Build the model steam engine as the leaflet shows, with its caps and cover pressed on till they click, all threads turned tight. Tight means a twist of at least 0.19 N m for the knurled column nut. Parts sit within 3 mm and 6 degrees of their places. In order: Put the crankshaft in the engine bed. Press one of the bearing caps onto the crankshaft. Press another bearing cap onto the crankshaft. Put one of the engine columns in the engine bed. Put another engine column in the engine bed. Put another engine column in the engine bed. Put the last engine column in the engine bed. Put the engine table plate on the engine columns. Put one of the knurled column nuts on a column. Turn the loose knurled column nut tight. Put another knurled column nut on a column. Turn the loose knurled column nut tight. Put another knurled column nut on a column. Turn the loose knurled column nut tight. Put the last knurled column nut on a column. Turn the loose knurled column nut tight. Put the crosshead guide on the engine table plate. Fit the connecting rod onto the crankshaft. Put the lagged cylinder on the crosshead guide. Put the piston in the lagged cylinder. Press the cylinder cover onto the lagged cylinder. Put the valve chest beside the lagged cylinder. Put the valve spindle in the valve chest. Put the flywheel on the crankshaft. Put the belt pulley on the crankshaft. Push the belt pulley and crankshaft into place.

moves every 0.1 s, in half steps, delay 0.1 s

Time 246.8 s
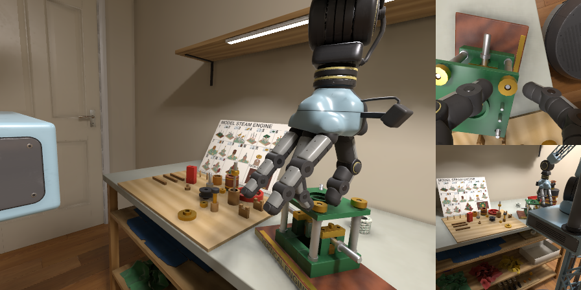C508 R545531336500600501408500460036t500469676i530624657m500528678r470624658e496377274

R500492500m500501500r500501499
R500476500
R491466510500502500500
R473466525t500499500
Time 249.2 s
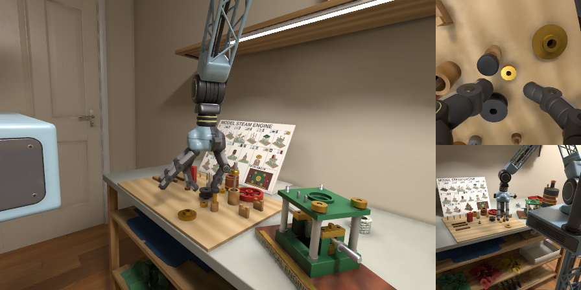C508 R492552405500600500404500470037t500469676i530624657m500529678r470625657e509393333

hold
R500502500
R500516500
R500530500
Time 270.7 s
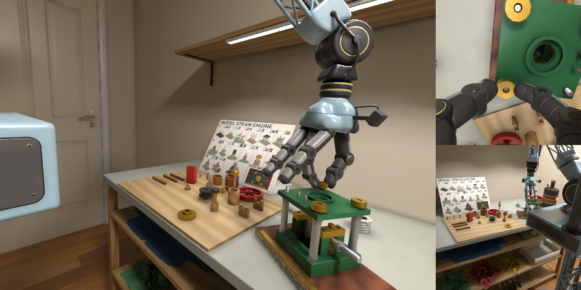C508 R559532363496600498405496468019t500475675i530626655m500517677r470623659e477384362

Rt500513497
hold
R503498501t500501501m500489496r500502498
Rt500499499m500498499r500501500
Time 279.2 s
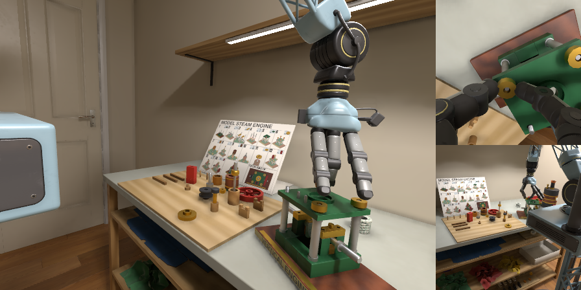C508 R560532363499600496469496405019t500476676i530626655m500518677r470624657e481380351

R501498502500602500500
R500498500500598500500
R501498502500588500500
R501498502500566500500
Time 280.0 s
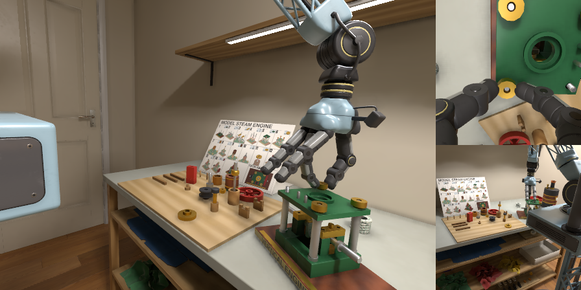C508 R560532363496600499404495472019t500476676i530626655m500518677r470624657e477385363

R500498500500496500500m500494498r500501499
R500498500500470500500t500501500m500501500r500501500
R503496501500438500500t500501499
R502496499500414500500t500500499m500501500
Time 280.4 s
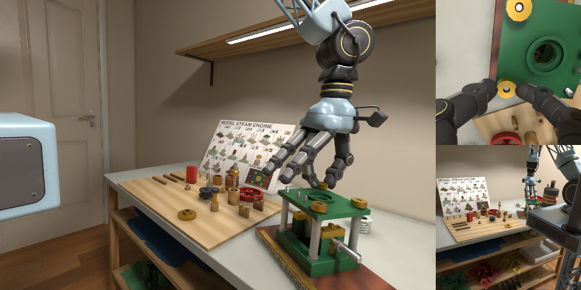C508 R560532363496600498409495458022t500475677i530626655m500519677r470624658e477384362

R500498500500402500500r500501500
R500500500502398499500t500498500m500501500
R500500500502396499500t500496500m500503500
R499500498500396500500t500497500m500503499
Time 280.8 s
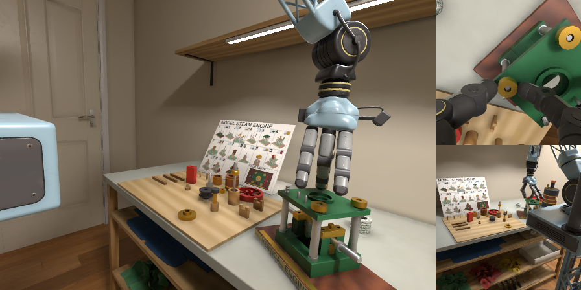C508 R560532364498600496460496408024t500474676i530626655m500521678r470625657e480381354

R498500501500396500500m500503500e515484452
R498500501500396500500i500499501
R499498498502400499500m500502501
R500498500502402499500i500499502
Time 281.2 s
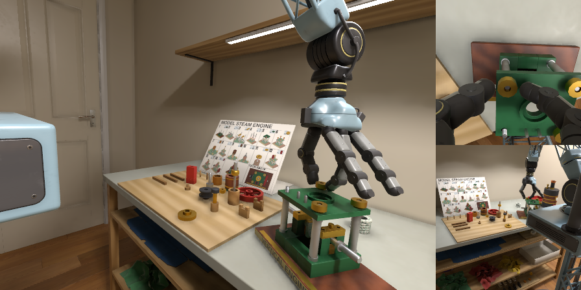C508 R560532363501600495537495407030t500471676i530626655m500524677r470624657e483378345

R500500500500402500500
R502500499500400500500m500501500
R499500498500400500500
R499500498500402500500
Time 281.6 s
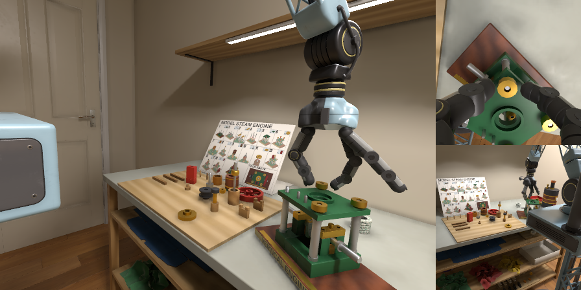C508 R560532364504600498590495457031t500471676i530624657m500526678r470624657e486376336

R500500500501402502500
R500500500501404502500e527498444
R500500500502406499500
R500500500502406499500
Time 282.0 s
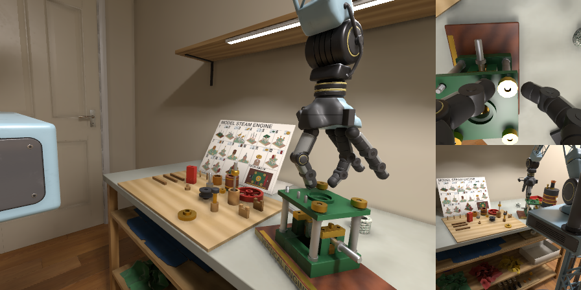C508 R560532364504600501596496528031t500471676i530624658m500526678r470624657e491375326

R500500500501404502500
R500500500501404502500
R499500498500406500500
R500498500500406500500
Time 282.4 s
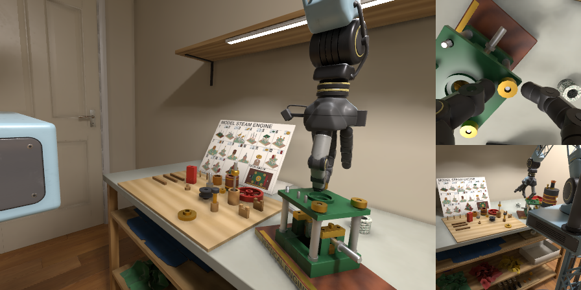C508 R560532364502600504554496584031t500471676i530624658m500526678r470624657e496376315

R500500500500404500500
R502500499501402502500
R500500500501400502500e534522446
R500500500500400500500
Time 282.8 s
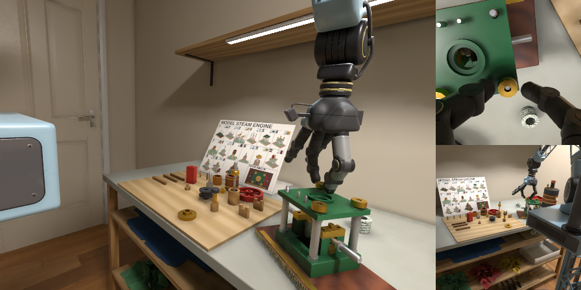C508 R560532364499600504485496599031t500471676i530624658m500526678r470624657e502379305

R500502500500402500500
R500500500500402500500
R500500500500400500500
R500500500501400502500
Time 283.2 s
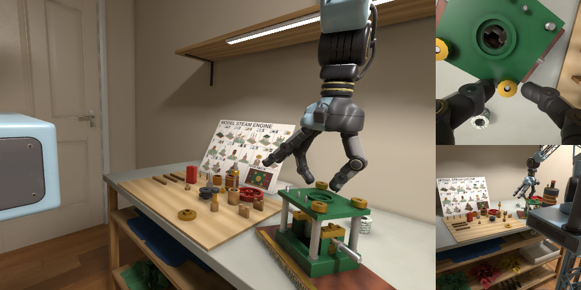C508 R559532364497600502422496562031t500471676i530624658m500526678r470624657e508384296

R500500500501402502500e531534455
R500500500500402500500
R500500500500402500500
R499500503500400500500
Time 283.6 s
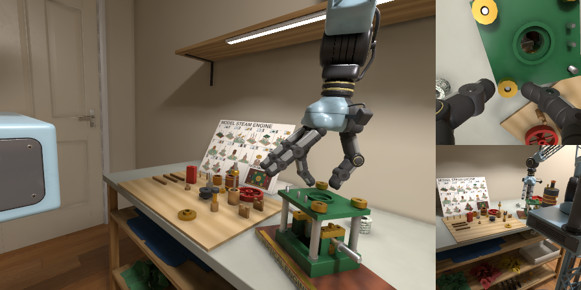C508 R560532364496600500400496492031t500471676i530624658m500526678r470624657e514391287

R500502500500400500500
R499502498500408500500
R500504500500418500500e522532471
R499504503500440500500
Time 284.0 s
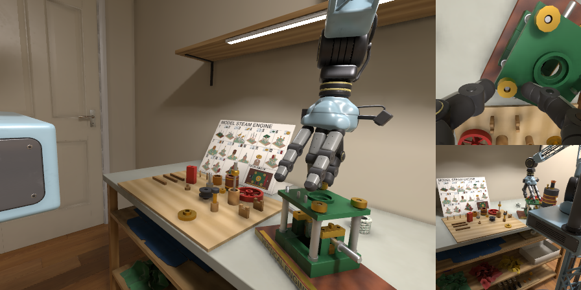C508 R560532364497600497430496429031t500471676i530624658m500526678r470624657e519397281

R500502500500472500500
hold
hold
hold
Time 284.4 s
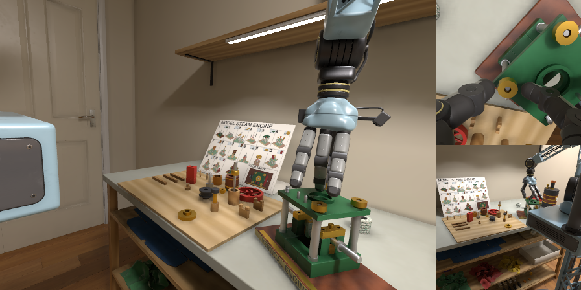C508 R559532364498600496445496416031t500471676i530624658m500526678r470624657e521400278

Rt500506500i500502498m500483496r500502498
Rm500482495
Rm500482495
Rt500503500m500481493
Rt500505499m500480491
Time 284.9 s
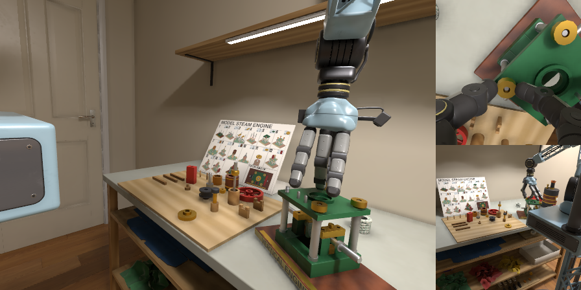C508 R559532364497600496445496417020t500475677i530624658m500517677r470626655e521400278

Rt500508498
Rt500510497
Rt500513496
Rt500514495
Rt500516494
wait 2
R501500502500532500500
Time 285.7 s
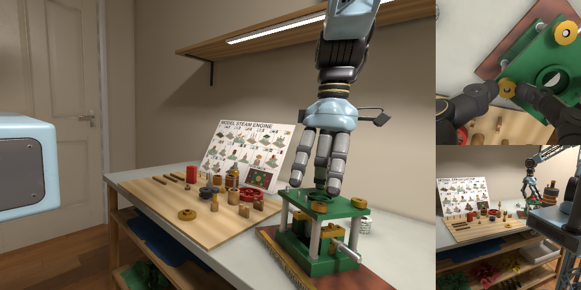C508 R559532364497600496445496417018t500477676i530624658m500518677r470626655e521400278

R501498502500564500500
R501498502500584500500
R500498500500594500500
R500498500500598500500
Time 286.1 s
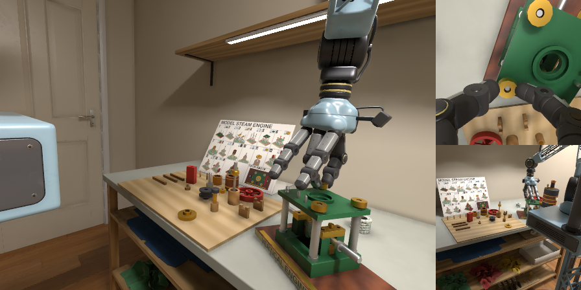C508 R559532364496600498413495452018t500477676i530624658m500518677r470626655e518396282

R500498500500598500500e476470528
R500498500500598500500
R500498500500600500500
R500498500499602498500
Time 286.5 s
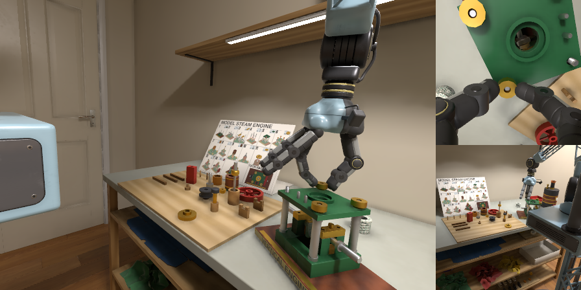C508 R559532364495600501403495523018t500477676i530624658m500518677r470626655e514390288

R500498500499600498500
R499498498500598500500
R499498498500598500500t500501500e474476535
R499500498500598500500
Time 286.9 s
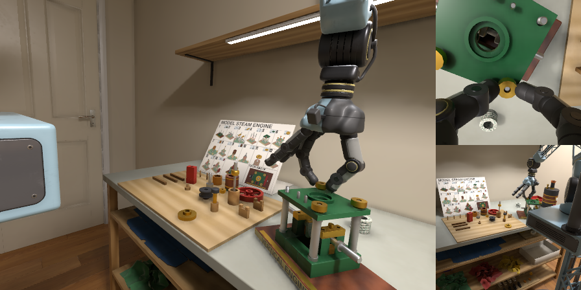C508 R559532364497600504445495583018t500477676i530624658m500518676r470626655e507383297

R499500498500598500500
R501500496498596501500t500504498
R501502496498596501500t500507498
R499502496500598500500t500510497
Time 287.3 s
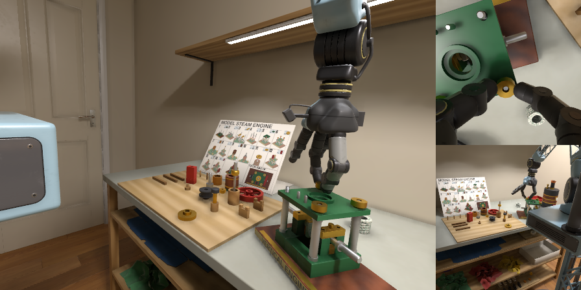C508 R560532365500600505514495599019t500474677i530624658m500516676r470626655e501379306

R496500495500598500500
R496502495498598501500
R497502497498598501500
R497500497498598501500
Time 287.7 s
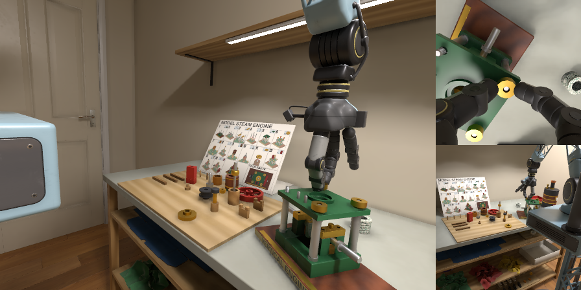C508 R560532364503600503577496563018t500475676i530624658m500517676r470626655e495376317

R497500497500596500500
R495502498500596500500e477498544
R496502499498598501500
R496502499498598501500
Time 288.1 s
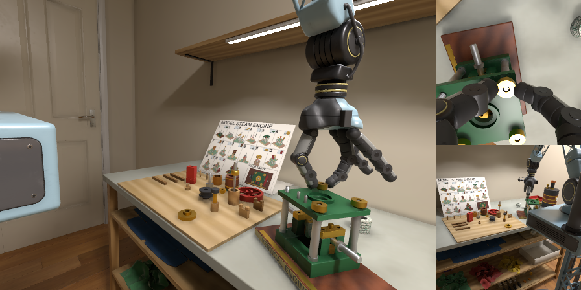C508 R560532364505600501600495496018t500475676i530624658m500517676r470626655e490375327

R496500499498598501500
R496500501498598501500
R496502501498600501500
R496500501500602500500
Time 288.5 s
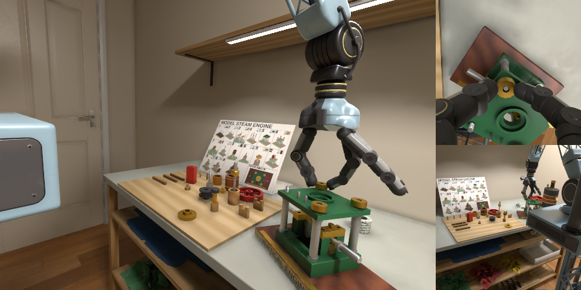C508 R560532363503600497571496429018t500475676i530624658m500517676r470626655e486376338

R496500501500602500500e487510541
R497502503498602501500
R499502503499602503500
R499500503500598500500
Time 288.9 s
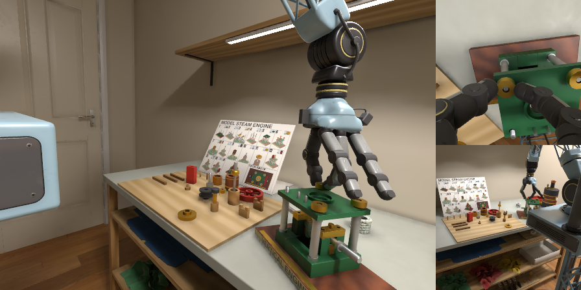C508 R560532363500600495502495400018t500475676i530624658m500517676r470626655e482378347

R499500503500588500500
R499500503500570500500
R501500504500538500500
hold
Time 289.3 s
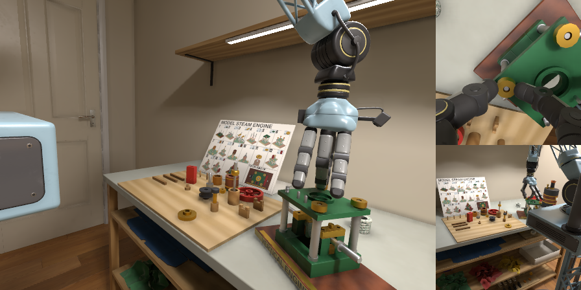C508 R560532363498600496446496416018t500475676i530624658m500517676r470626655e480381355

hold
R501500502t500502499m500483492
R501500502499494503500t500501500i500501499m500492497
R501498502500470500500t500501500i500501500m500500501
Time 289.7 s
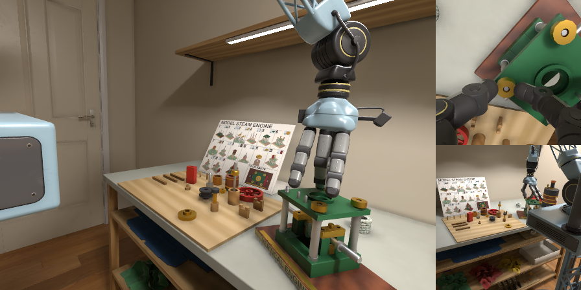C508 R560532363498600496444496417019t500475677i530624658m500516676r470626655e479381355

R501498502500440500500t500501500m500501500
R500498500500414500500t500499500
R500500500500400500500m500500499
R498502501500396500500t500497500m500501500
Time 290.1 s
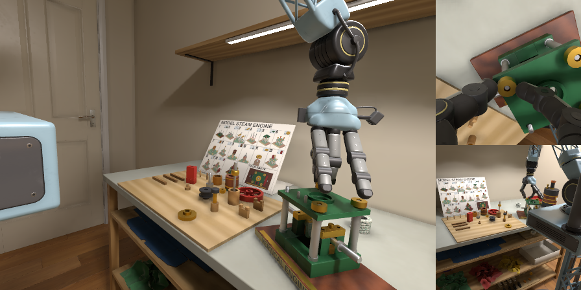C508 R560532363500600495489495401022t500474677i530623658m500519677r470626655e480380351

R498500501500396500500t500496500m500503500e518488449
R500500500500398500500
R499500498501400502500m500503499
R498500501501402502500t500500499m500502500
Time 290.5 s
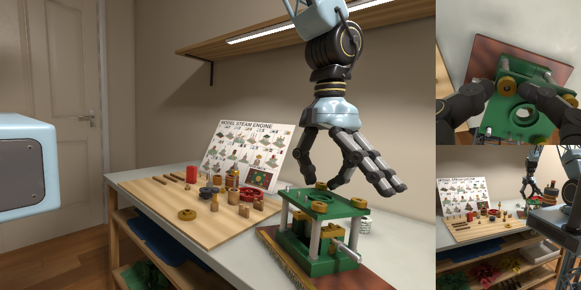C508 R560532363503600496561495421028t500471677i530623658m500522677r470626655e484377341

R500500500500402500500m500502501r500499501
R499500498502402499500t500501499m500502501
R500500500502402499500m500502501
R500498500500402500500r500499501
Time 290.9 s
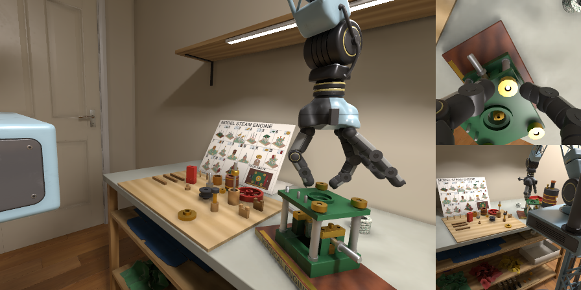C508 R560532364505600499598495483030t500471676i530624658m500524677r470626656e488375332

R500498500500402500500
R500500500501402502500m500501501e529504445
R501502497501402502500
R501500497500402500500
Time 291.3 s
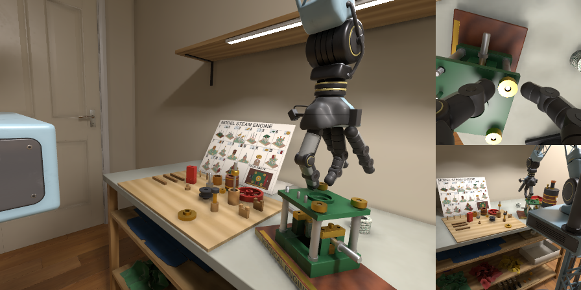C508 R560532364504600502584496554031t500471676i530624658m500526678r470625657e492375322

R498500501500402500500i500501499
R498500501500402500500
R502500499501402502500
R502500499501402502500i500502498e533518444
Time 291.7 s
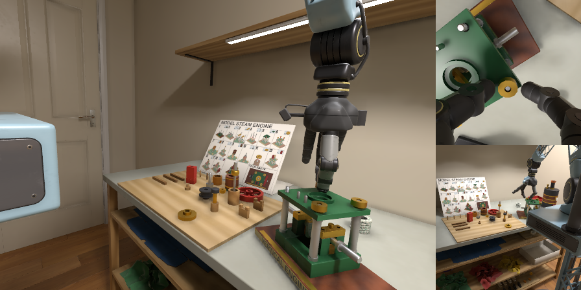C508 R560532364502600504526496596031t500471676i530623659m500526678r470625657e498377311

R500500500500406500500
R500500500500418500500
R498502501498440501500
R500508500495472498500i500503497
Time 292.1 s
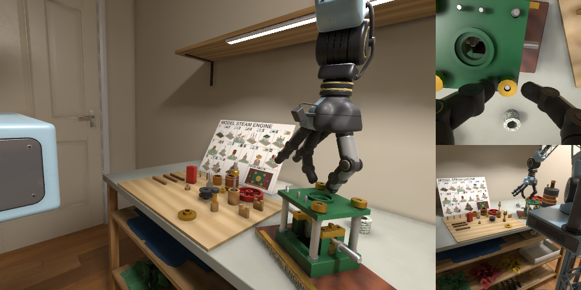C508 R560532364499600504462496592031t500471676i530623659m500526678r470625657e504381302

R501510502494494496500
hold
R498502501498500501500
R499502498
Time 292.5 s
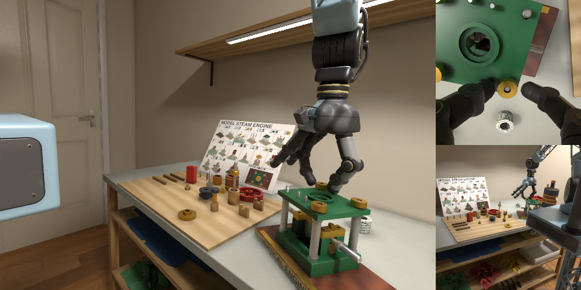C508 R560533364500600500455500589032t500471676i530622659m500526678r470625657e505381303

hold
Rt500502501i500502498m500496500
R500502500t500504500m500494500
Rt500505500
Rt500505500m500494500
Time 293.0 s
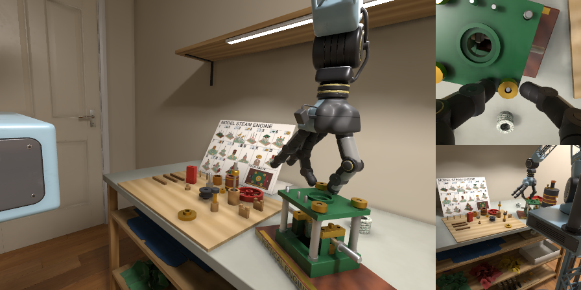C508 R560533364500600500455500589027t500472676i530622660m500523678r470625657e505381303

Rt500505500m500499500
Rt500505500
Rt500506498m500489496r500499501
Rt500519492i500499500m500467485r500494505
Rt500532483i500496503m500450469r500493506
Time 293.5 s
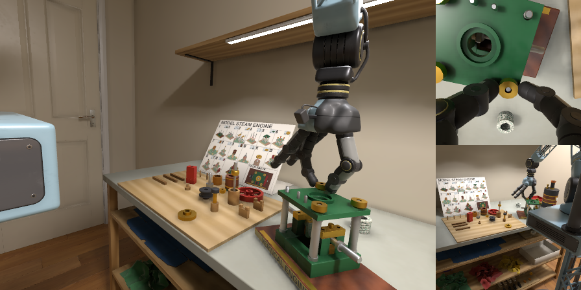C508 R560533364500600500455500589021t500477676i530621660m500521679r470625657e505381303

Rt500536480i500494505m500446463r500492506
Rt500536480i500495504r500492506
Rt500535481i500496503r500492506
Ri500496503r500492505
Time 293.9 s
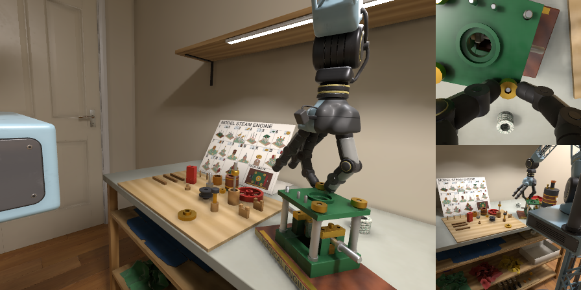C508 R560533364500600500455500589017t500479675i530613667m500518678r470616664e505382303

Rr500492505
Ri500497502r500492505
Rr500492505
Rr500492505
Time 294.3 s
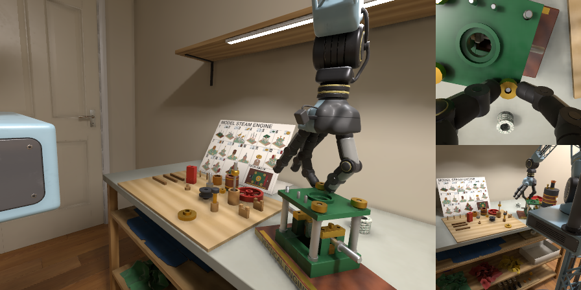C508 R560533364500600500455500589017t500479675i530609670m500518678r470606671e505382303

R500500500500512500500r500493503
R500500500500536500500
R500500500500558500500
R500500500500576500500m500446463r500498501
